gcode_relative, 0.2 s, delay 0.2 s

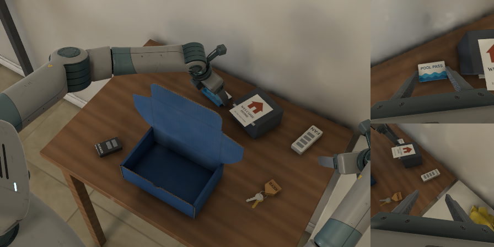R 771 -326 140, 40 40 -83, 71 -71 0, 88. L 841 126 20, 40 -8 -92, -20 -98 0, 89. Base. Camera 28 -381 1157, 46 36 -81, 61 -79 0

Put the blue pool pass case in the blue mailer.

T2 G91 G1 X-23.1 Y-12.2 Z46.8 A0.0 B-0.3 C-1.7 S78.9
